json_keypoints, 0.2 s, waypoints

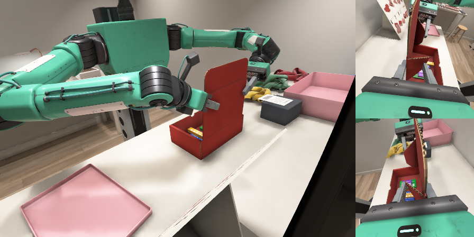R 604 -70 959, -3 86 -51, 100 2 -2, 44. L 607 89 958, 0 -87 -50, -100 -2 2, 44. Base. Camera 940 -463 1184, -69 55 -46, 66 75 -9
{"right": {"points": [607.3, -173.8, 1019.8, 572.1, -71.1, 959.5, 636.2, -69.9, 958.2]}, "left": {"points": [606.3, 192.8, 1018.0, 574.9, 88.4, 958.7, 638.6, 89.5, 957.3]}, "base": [0.0, 0.0, 0.000]}

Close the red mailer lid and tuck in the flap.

{"right": {"points": [607.3, -174.0, 1019.7, 572.2, -71.3, 959.5, 636.1, -70.1, 958.2]}, "left": {"points": [604.6, 192.6, 1019.0, 573.2, 88.1, 959.7, 636.9, 89.3, 958.3]}, "base": [0.2, -0.2, -0.001]}
